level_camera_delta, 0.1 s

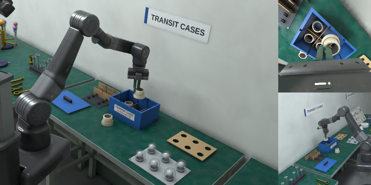R 68 768 1598, 0 100 0, 100 0 6, 6. Base. Camera 1729, 5 44 90, 99 -11 0

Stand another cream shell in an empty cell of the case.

R500512500500500500498
